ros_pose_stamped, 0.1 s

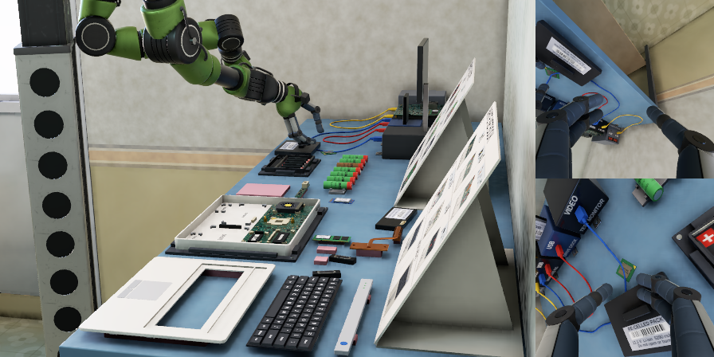R 541 158 53, 57 3 -82, -68 -53 -50, 32, tips 0 -25 145, 12 24 146, -12 24 147. L 420 330 136, 52 16 -84, -37 93 -5, 59, tips 0 39 146, 12 -37 147, -12 -37 147. Base. Camera 54 -1939 503, 16 95 -26, 98 -18 -3
right_pose: {position: {x: 0.5412, y: 0.1575, z: 0.0534}, orientation: {x: -0.838, y: 0.456, z: -0.255, w: 0.157}}
right_gripper: {position: 0.0322}
right_thumb: {thumb_x: 0.0000, thumb_y: -0.0254, thumb_z: 0.1455}
right_index: {index_x: 0.0115, index_y: 0.0240, index_z: 0.1464}
right_middle: {middle_x: -0.0115, middle_y: 0.0238, middle_z: 0.1467}
left_pose: {position: {x: 0.4203, y: 0.3302, z: 0.1362}, orientation: {x: -0.185, y: 0.941, z: 0.032, w: 0.283}}
left_gripper: {position: 0.0590}
left_thumb: {thumb_x: 0.0000, thumb_y: 0.0390, thumb_z: 0.1455}
left_index: {index_x: 0.0115, index_y: -0.0371, index_z: 0.1469}
left_middle: {middle_x: -0.0115, middle_y: -0.0371, middle_z: 0.1469}
base: {forward: 0.0000, left: 0.0000, turn_left: 0.000}

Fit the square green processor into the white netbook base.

right_pose: {position: {x: 0.5516, y: 0.1557, z: 0.0526}, orientation: {x: -0.838, y: 0.456, z: -0.255, w: 0.157}}
right_gripper: {position: 0.0319}
right_thumb: {thumb_x: 0.0000, thumb_y: -0.0250, thumb_z: 0.1451}
right_index: {index_x: 0.0115, index_y: 0.0243, index_z: 0.1465}
right_middle: {middle_x: -0.0115, middle_y: 0.0242, middle_z: 0.1468}
left_pose: {position: {x: 0.4205, y: 0.3304, z: 0.1361}, orientation: {x: -0.185, y: 0.941, z: 0.032, w: 0.283}}
left_gripper: {position: 0.0595}
left_thumb: {thumb_x: 0.0000, thumb_y: 0.0397, thumb_z: 0.1454}
left_index: {index_x: 0.0115, index_y: -0.0375, index_z: 0.1469}
left_middle: {middle_x: -0.0115, middle_y: -0.0375, middle_z: 0.1469}
